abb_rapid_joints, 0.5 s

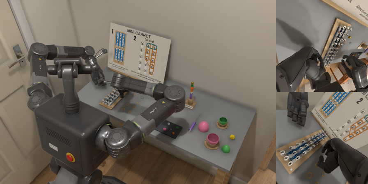R joints 105 19 -92 116 56 -79 80, 459 46 54, 1 0 -100, 93 37 1, 4, tips 18 33 106, 18 61 108, 6 43 75, -10 40 66, -22 39 59. L joints -58 132 46 83 162 -76 59, 464 185 73, -55 -84 -5, -14 3 99, 0, tips 18 -40 105, 19 -51 108, 6 -44 68, -10 -42 60, -22 -40 55. Torso joints 169. Base. Camera -419 -680 1132, 59 42 -69, 54 -84 -5
T_ROB_R: MoveAbsJ [104.8,19.1,-92.1,116.1,56.0,-79.0,79.5], vmax, fine, tool0;
T_ROB_R: g_MoveTo 3.8;
T_ROB_R: Set_thumb [17.6,33.2,106.4];
T_ROB_R: Set_index [18.2,60.5,107.8];
T_ROB_R: Set_middle [6.3,43.5,74.6];
T_ROB_R: Set_ring [-9.7,40.3,65.9];
T_ROB_R: Set_little [-21.6,39.1,59.3];
T_ROB_L: MoveAbsJ [-58.2,131.9,46.0,82.6,161.7,-76.2,59.0], vmax, fine, tool0;
T_ROB_L: g_MoveTo 0.0;
T_ROB_L: Set_thumb [17.6,-39.8,105.4];
T_ROB_L: Set_index [19.2,-51.5,107.5];
T_ROB_L: Set_middle [6.3,-44.1,67.6];
T_ROB_L: Set_ring [-10.1,-41.5,60.2];
T_ROB_L: Set_little [-21.7,-40.1,54.7];
Set_torso [168.7];
Set_base [0.0,0.0,0.0];

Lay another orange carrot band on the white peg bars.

T_ROB_R: MoveAbsJ [103.2,15.1,-94.0,119.4,52.9,-95.6,103.6], vmax, fine, tool0;
T_ROB_R: g_MoveTo 4.0;
T_ROB_R: Set_thumb [18.0,33.5,106.5];
T_ROB_R: Set_index [17.7,60.3,108.1];
T_ROB_R: Set_middle [6.2,43.1,74.6];
T_ROB_R: Set_ring [-9.7,40.4,65.5];
T_ROB_R: Set_little [-21.3,39.1,58.9];
T_ROB_L: MoveAbsJ [-58.0,131.8,46.0,82.7,161.6,-76.3,59.1], vmax, fine, tool0;
T_ROB_L: Set_thumb [17.4,-41.3,105.2];
T_ROB_L: Set_index [19.5,-50.3,106.7];
T_ROB_L: Set_middle [6.3,-44.1,67.7];
T_ROB_L: Set_ring [-10.2,-41.8,60.6];
T_ROB_L: Set_little [-20.8,-39.9,54.1];
Set_torso [167.6];
Set_base [-0.1,0.1,0.0];
